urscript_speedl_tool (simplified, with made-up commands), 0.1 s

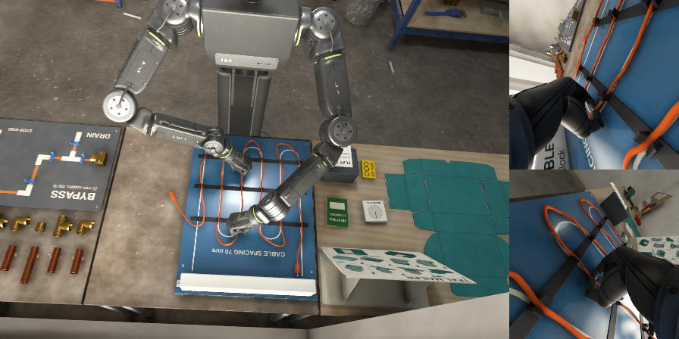R 47 1118 566, 0 99 -16, 100 0 -3, 0, tips 15 31 90, 16 44 92, 6 38 53, -9 36 47, -18 35 43. L 34 1117 338, -9 93 -36, 98 1 -22, 0, tips 15 -30 91, 16 -43 92, 6 -38 52, -8 -36 47, -18 -35 42. Base. Camera 1137, 8 89 46, 100 -9 0

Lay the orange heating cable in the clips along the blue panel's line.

right: speedl(in_tool([0.000, 0.000, 0.000, 0.00, 0.00, 0.00]), a=5)
right: rq_move(254)
right: set_thumb([0.000, 0.000, 0.000])
right: set_index([0.000, 0.000, 0.000])
right: set_middle([0.000, 0.000, 0.000])
right: set_ring([0.000, 0.000, 0.000])
right: set_little([0.000, 0.000, 0.000])
left: speedl(in_tool([0.002, -0.015, 0.000, 0.17, 0.01, 0.42]), a=5)
left: rq_move(254)
left: set_thumb([0.000, -0.009, -0.010])
left: set_index([0.000, 0.010, -0.010])
left: set_middle([0.000, 0.000, 0.000])
left: set_ring([0.000, 0.000, 0.000])
left: set_little([0.000, 0.000, 0.000])
set_base([0.000, 0.000, 0.00])
